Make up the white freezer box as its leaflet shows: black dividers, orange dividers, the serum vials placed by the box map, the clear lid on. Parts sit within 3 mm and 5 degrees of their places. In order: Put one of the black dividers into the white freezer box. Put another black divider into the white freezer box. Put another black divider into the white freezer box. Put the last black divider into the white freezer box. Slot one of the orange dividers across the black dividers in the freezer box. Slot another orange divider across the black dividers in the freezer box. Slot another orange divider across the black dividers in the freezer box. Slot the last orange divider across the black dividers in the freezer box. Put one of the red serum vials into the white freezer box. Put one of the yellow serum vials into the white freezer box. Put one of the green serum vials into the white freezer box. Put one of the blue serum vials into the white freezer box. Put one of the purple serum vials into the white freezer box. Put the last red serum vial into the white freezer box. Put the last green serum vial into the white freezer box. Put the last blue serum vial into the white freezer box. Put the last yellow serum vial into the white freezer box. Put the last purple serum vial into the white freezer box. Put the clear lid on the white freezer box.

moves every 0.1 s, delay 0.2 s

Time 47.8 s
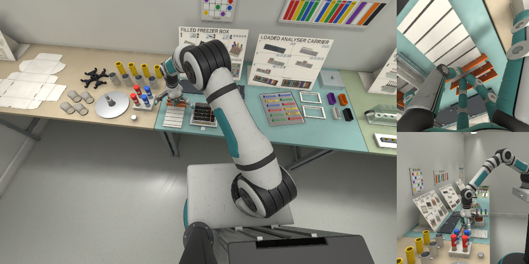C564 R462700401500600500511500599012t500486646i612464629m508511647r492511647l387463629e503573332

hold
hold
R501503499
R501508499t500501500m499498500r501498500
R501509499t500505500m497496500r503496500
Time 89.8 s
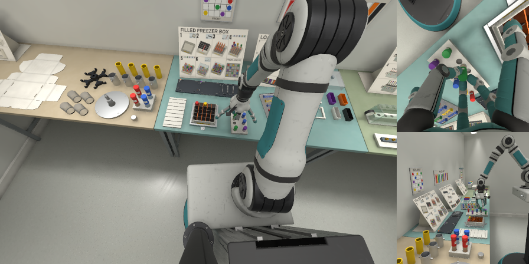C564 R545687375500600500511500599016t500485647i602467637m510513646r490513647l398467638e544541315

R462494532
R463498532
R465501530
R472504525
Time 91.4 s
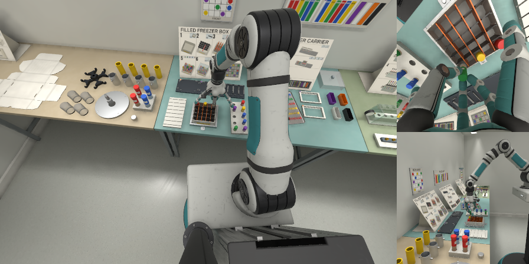C564 R519691396501600498511502599016t500485647i602467638m510513646r490513647l398467638e531554328

R501515499
R501513500m499498499r501495498
R501509499t500504498m499499499r501496498
R501505499t500501500m500499500r500499500
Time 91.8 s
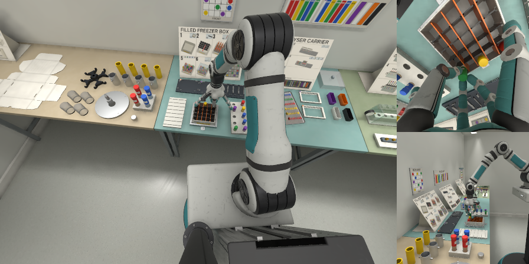C564 R519698396501600498511502599016t500485647i602467638m510513646r490513647l398467638e531557331

R501502499t500499500m500501500r500501500
hold
R501500499t500499500m501501500r500501500
Rt500499500m501501500r499501500
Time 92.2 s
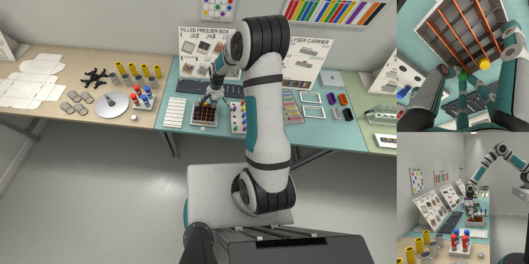C564 R519699397501600498511502599018t500483647i602467638m510514646r490514647l398467638e530558332

Rt500497500m502502500r498502500
hold
Ri504499497m501501500r499501500l496499497
Rt500500499i507498494l492498494
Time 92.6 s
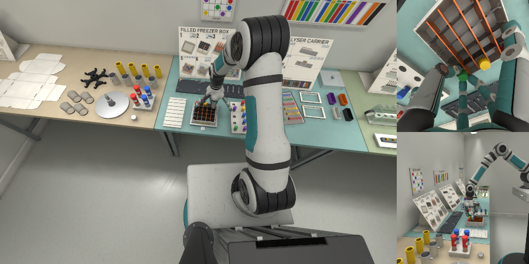C564 R519699396501600498511502599023t500481647i602467638m511516646r488516647l398467638e530558332

Ri509497493r500500499l491497493
Rl493498494
R501498499501500500500i505499496l496499496
R500498499l498499498
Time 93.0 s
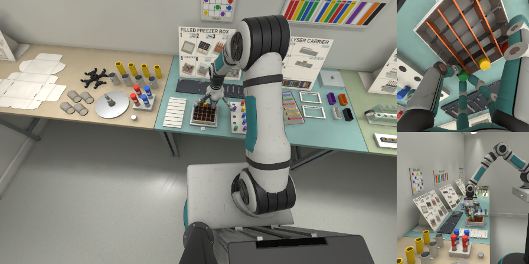C564 R519699396501600498511502599023t500481646i611464631m512516646r488516646l389464631e530558332

R500498498501500501500i501500499l496499496
R500498499l496499496
R501498499501500501500l497499497
Rl497499497
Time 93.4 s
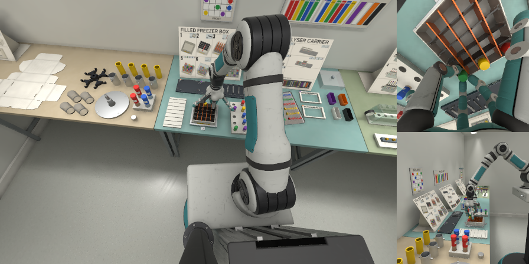C564 R519698396500600499511501599023t500481646i612464629m512516646r488516646l389464631e531558332

Rl498499498
Rt500501500m499499500r501499500l498499498
Rt500505500m497496500r503496500
hold
Rt500505500m497496500r503496500
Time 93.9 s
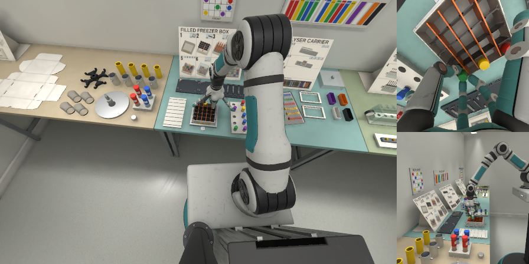C564 R519698396500600500511500599021t500482646i612464629m511515647r489515647l389464631e531557332

Rt500501499m499499499r501499499
Rt500503498i497501502m498497498r502497498l501500501
Ri495501505l503501502
R501497500i495501504l504501503
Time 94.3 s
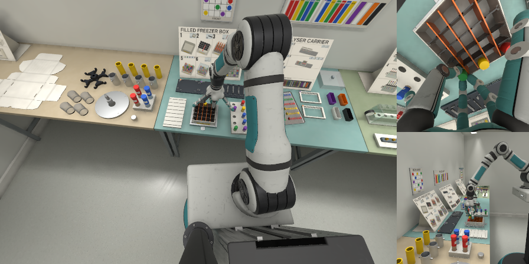C564 R519698396500600500511500599017t500484647i611464631m510513647r490514647l388464630e531557331

R501495500i495501504l503501503
Ri495502504l506502505
Ri495502504
Rl503501502
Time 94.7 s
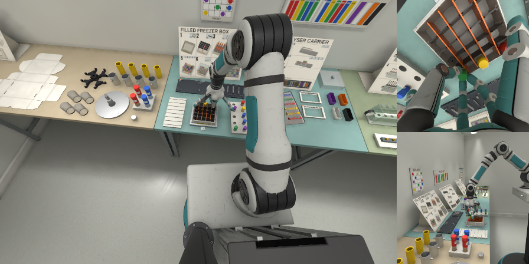C564 R519697396500600500511500599017t500484647i606465635m510513647r490514647l392465634e531557331

Rl502501501
hold
R502501499l502501501
R503502499m499499499r501498499
R503503500t500501500r500499500l499500500
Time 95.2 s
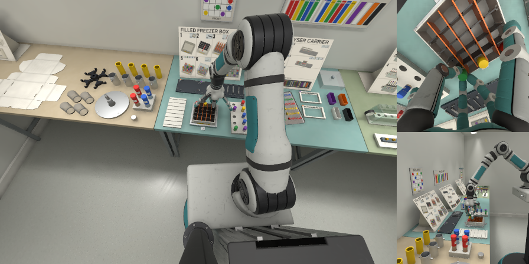C564 R519697396500600500511500599017t500484647i602467638m510513647r490514647l397467637e531557331

Rt500499500m500501500r500501500
R501500499
Rt500499500m501501500r499501500
Rt500499500m501501500r499501500
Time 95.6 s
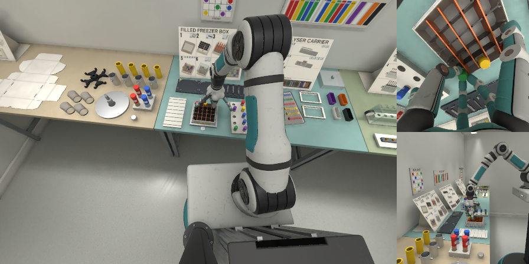C564 R519699397500600500511500599019t500483647i602467638m510514647r490514647l396467637e531558332

Rt500498500m501502500r499501500
Ri501500499m501501500l499499499
Ri506498495l495498496
Ri508497494l493498494
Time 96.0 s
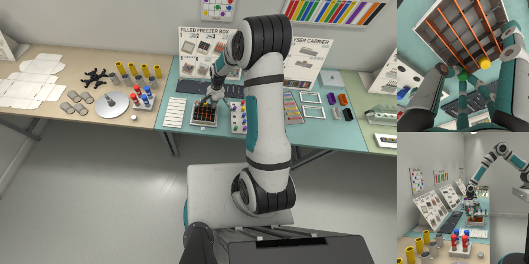C564 R519699397500600500511500599021t500482647i602467638m511515647r489515647l396467637e531558332

Ri508497493l493498494
R501498499t500499500i506498495m501501500r499501500
R501492499t500497500m502502500r499502500
R504486498i504499496l496499496
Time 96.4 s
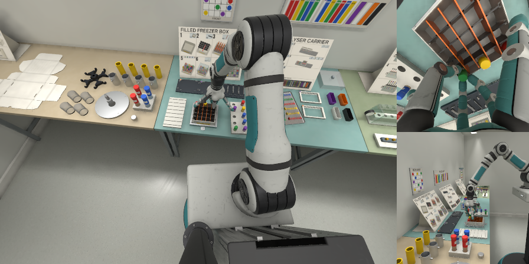C564 R519699397500600500511500599022t500481647i610464632m511515647r489516647l391465633e531558332

R517482493i503499497l496499496
R531483488
R542488484i503499497l496498496
R547495482
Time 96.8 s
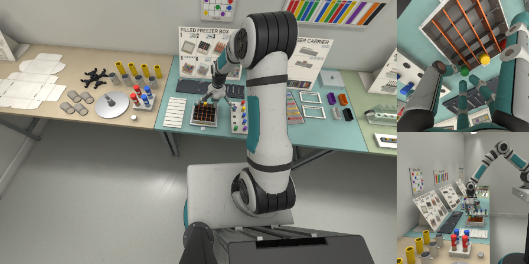C564 R524693395500600500511500599027t500478647i611464631m513517647r488517647l390465632e535552327

R549499482
R549500482l499500499
R548500482
R545501482
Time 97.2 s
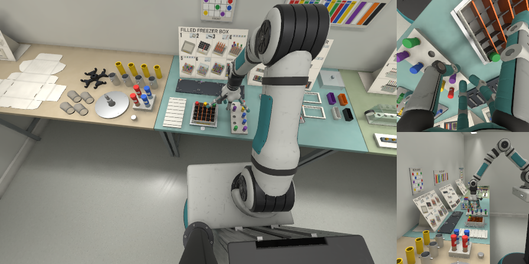C564 R543691388499600500511500599027t500478647i612464630m513517647r488517647l387463629e544548324

R537504485
R528508489
R516510494l498499498
R506509497
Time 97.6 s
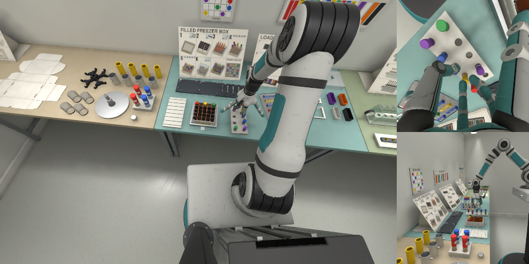C564 R561693382499600500511500599027t500478647i612464630m513517647r488517647l389464631e552548323

R501505499
Rl499500499
hold
hold
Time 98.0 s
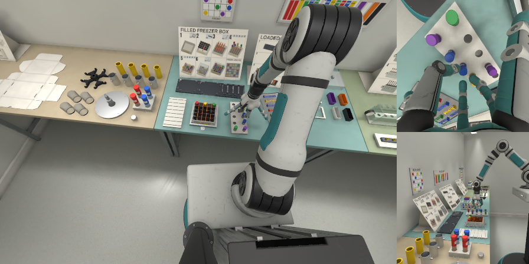C564 R564696381500600500511500599027t500478647i612464630m513517647r488517647l387463629e553549324

R500504499t500504500i501500499m498497500r502497500
R500509499t500506500m497496500r503495500
R500511499m497496500
R500509499t500506500m497496500r504495500
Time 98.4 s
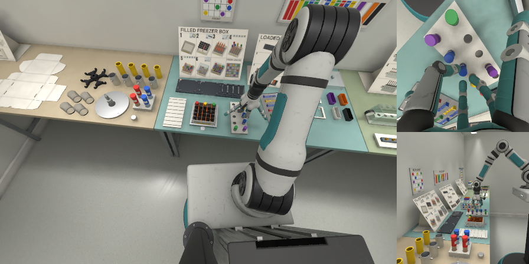C564 R563698381500600500511500599022t500481647i611464631m512516647r489516647l388464631e553550325

Rt500506500m497496500r504495500
R501501499t500502499m499499499r502498499
R501500499t500504497i500499500m498497498r503496497l501500500
Ri498500501l502500502
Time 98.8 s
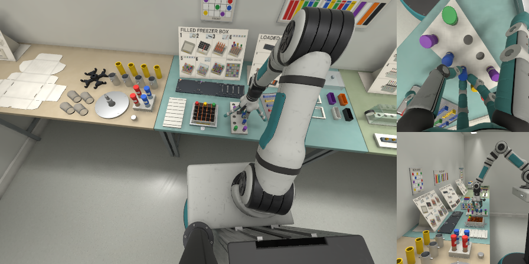C564 R563700381500600500511500599016t500484648i611464631m510513648r491513649l388464631e554552327

Ri497501502m498498498r502496497l503501503
Ri497501502
R500498499i494502504l502501501
R500492499
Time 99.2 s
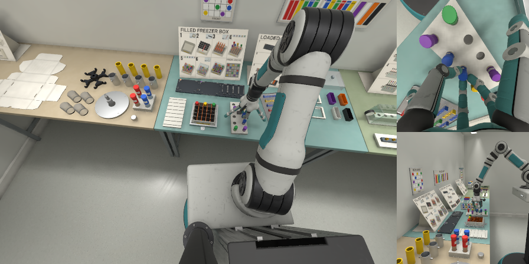C564 R563701381500600500511500599016t500484647i608465633m510513647r491513647l392465633e554552327

R499483499
R494471501500495500500
R486464502500490500500i499501502
R472468504500486500500
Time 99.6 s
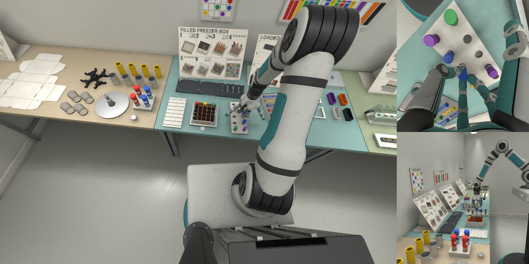C564 R562694381500600500509500600016t500484647i603466637m510513646r490513647l397467638e552548322

R459478506500484500500
R451488509500484500500
R449494510500486500500i502499499
R449498509500487501500
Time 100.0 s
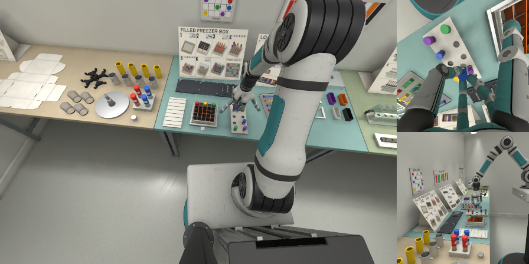C564 R544684385500600500484500599016t500484647i602467638m510513646r490513647l398467638e544543318

R449499509500487501500i503499497
R449499508500487501500
R449499509500487501500
R451500509500487501500
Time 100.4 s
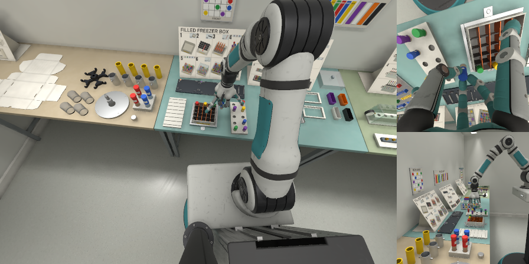C564 R521683388500600500465500594016t500484647i602467638m510513646r490513647l398467638e534545320

R453501508500487501500
R461504506500488501500
R471507505500490500500
R484509503501494500500
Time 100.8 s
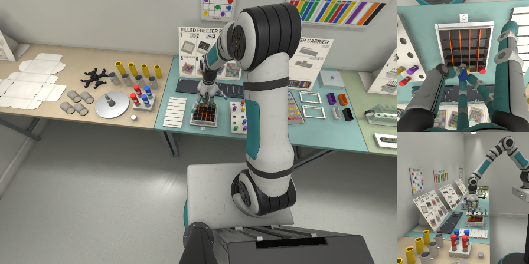C564 R504684392500600499450501587016t500484647i602467639m510513646r490513647l398467638e525550323

R494509500501497501500
R501505499
hold
hold
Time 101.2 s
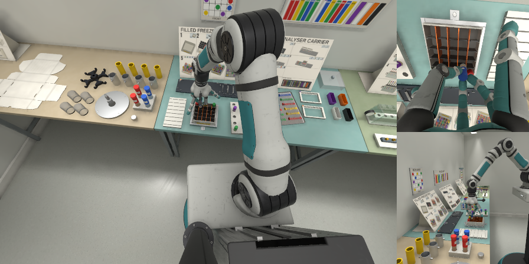C564 R500688392500600500445500583016t500484647i602467639m510513646r490513647l398467638e523552325

hold
R501502499
R501505499499500499500
R501508499
R501510499
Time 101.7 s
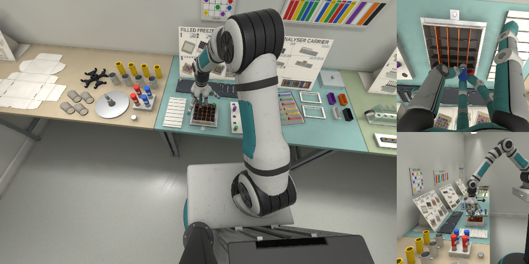C564 R500689392500600500445500584016t500484647i602467639m510513646r490513647l398467638e522553326

R501514499
R501516499
R501513499
R501509499t500503498i504499497m499499499r502497498l497499497
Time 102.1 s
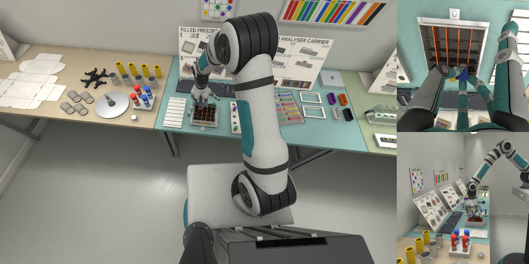C564 R500695392501600499445501584016t500484647i602467639m510513646r490513647l398467638e521557329

R501505499t500501500i501499499m500499500r501499500l499500499
R501502499t500499500i501500500m500501500r500501500l499500500
Rm500501500
R501500499t500499500m501501500r499501500
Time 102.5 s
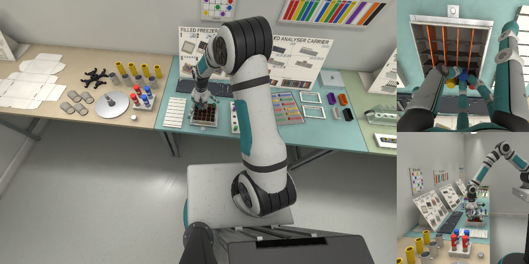C564 R500699392501600499445501584017t500484647i601467639m510514647r490513647l399468639e521558330

Rt500499500i501500500m501501500
Rt500498500i498500501m502502500r498502500
Ri499500501m501501500
Ri505498496l495498496
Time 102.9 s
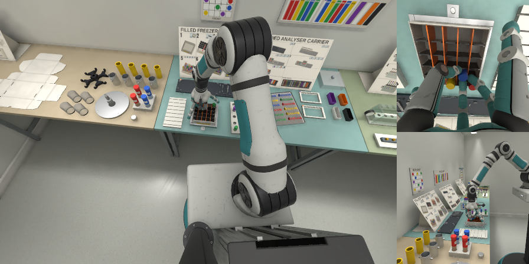C564 R500699392501600499445501584020t500482647i603467638m511515647r490514647l397467638e521558330

Ri506498496l493497494
Ri510497492r500500499l492497493
R501498499t500499499i505498496m500501500r500500499l494498495
R501491499t500498499i506498495m501502500r499502499l496499496
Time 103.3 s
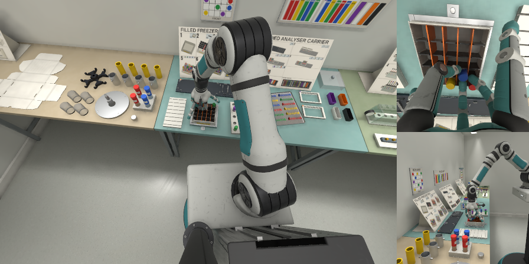C564 R500699392501600499445501584023t500481647i604466637m512516647r488516647l393465634e521558330

R505484499500501500500i505498495r499502500
R521481499500504500500
R538483499500506500500
R549489499501507501500i504499496
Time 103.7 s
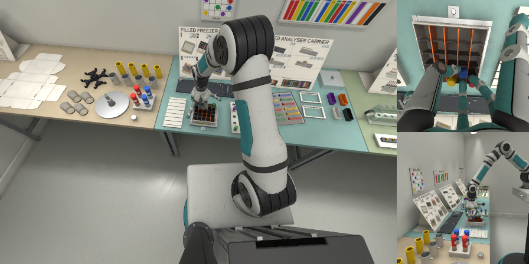C564 R503694392501600499447501585026t500479646i610464632m513517647r488517646l388464630e524555328

R553496499501507501500i504499496
R555499499500507500500
R555499500500507499500
R554499499500507499500
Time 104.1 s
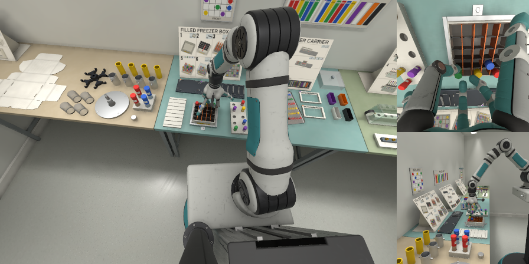C564 R525691393499600500456500590027t500479646i610464631m513517647r488517646l388464629e534551326

R552500499500506500500
R544504499500506500500
R534508499501506500500
R519510499
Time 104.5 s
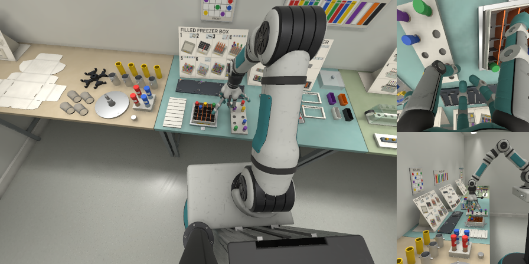C564 R544692393499600500464500593027t500479646i610464631m513517647r488517646l388464629e544551327

R507509499500501499500
R501505499
R500501500
hold
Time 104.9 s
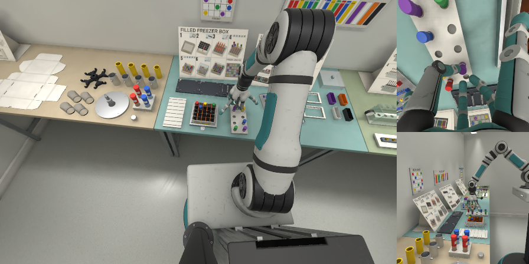C564 R551696393500600500468500595027t500479646i610464631m513517647r488517646l388464629e547554329

hold
R500505499t500501500i502499498m499499500r501499500
R500510498t500504500m497496500r503496500
R501511498
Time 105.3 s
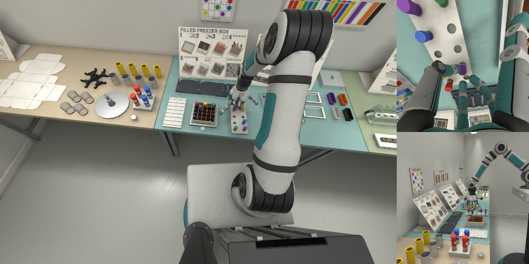C564 R551697393500600500468500595026t500479646i610464631m512517647r488517647l388464629e547554330

R501508499t500504500m497496500r503496500
Rt500504500m497496500r503496500
R500501499t500502501m497496500r503496500
Rt500501499m499499499r501498499
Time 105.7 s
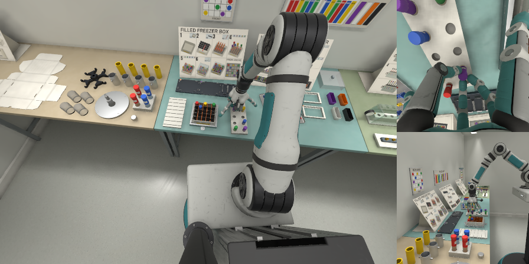C564 R551700393500600500468500595017t500483647i611464631m510513647r491513647l388464629e547556331

Rt500503498i500501500m498498498r502498498l503501503
Ri498501502l504501504
Ri498501502r501498498l505501504
R501498499i498500501l506502505
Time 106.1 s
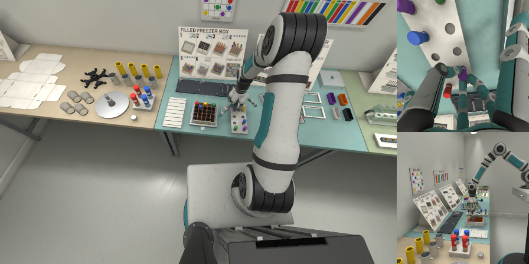C564 R551701393500600500468500595016t500483647i609465633m509513647r491513647l389464631e547556331

R501491499
R499482499i499500501m499498499l505502504
R492469498i496501503
R482462497
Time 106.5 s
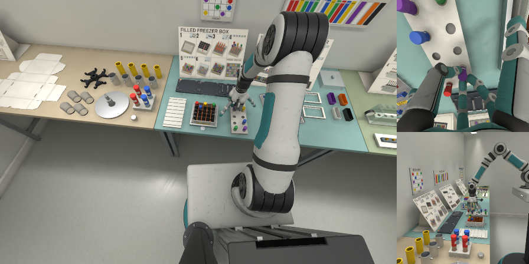C564 R551697393500600500468500595017t500483647i607465634m509513647r490513646l395466636e547554329

R467467496i498501501
R454479495i499501501l501500501
R447490495t500503498i498501501
R446496495
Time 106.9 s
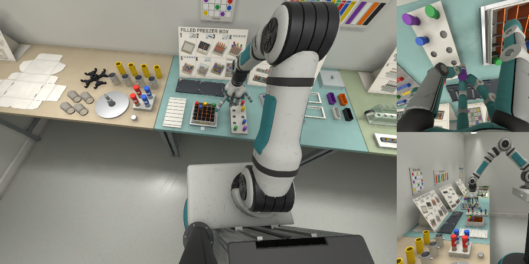C564 R537684391500600500468500595016t500483647i604466637m509513647r490513646l398467638e540547322

R446499494
R446499494l499500499
R447499494
R449500494
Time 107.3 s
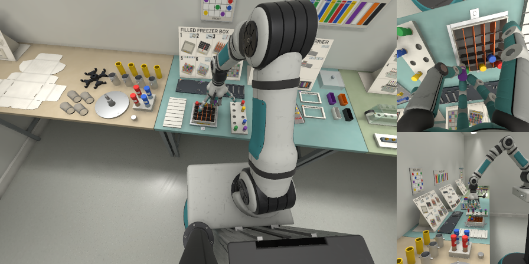C564 R514684389501600500468500595016t500483646i601467638m509513647r490513646l398467638e530547320

R456503495l501500500
R466507496
R481510497
R493509498
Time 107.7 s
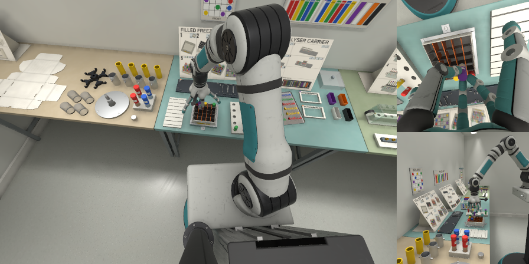C564 R495685387501600500468500595016t500483646i601467638m509513647r490513646l398467638e521549321

R500506499
R502502499500500501500
hold
hold
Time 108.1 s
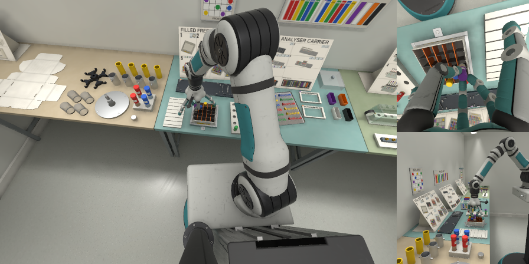C564 R493688387500600500468500595016t500483646i601467638m509513647r490513646l399467638e519551322

hold
hold
hold
R502498499
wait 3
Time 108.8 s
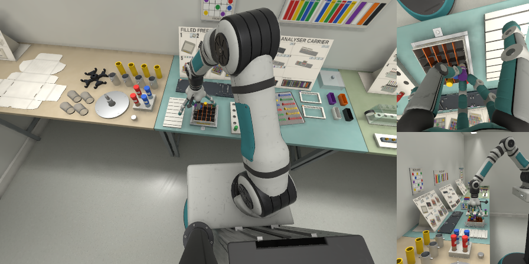C564 R493688387500600500468500595016t500483646i601467638m509513647r490513646l399467638e520551322

R501502499500500501500
R501505499500500502500
R501508499
R501511499
R501514499
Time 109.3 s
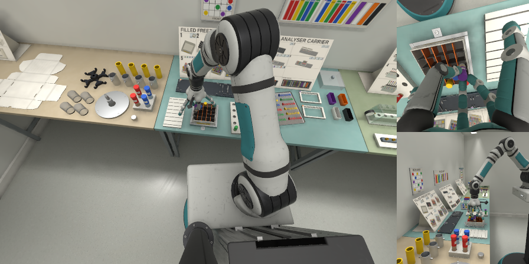C564 R493690387498600500468500595016t500483646i601467638m509513647r490513646l399467638e520552323

R501516499m500497499r501499500
R501513499
R501509499t500502499m500498499
R501505499t500501500m499500500
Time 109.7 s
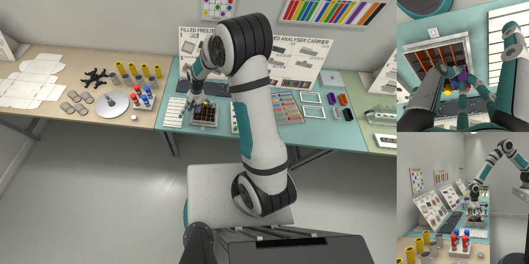C564 R493697387498600500468500595017t500483646i601467638m510512647r491513647l399467638e519556326

Rt500499500m499501500r500500499
R501500499m500501500r499500500
Rt500499500r499501500
Rt500499500m501501500r499501500
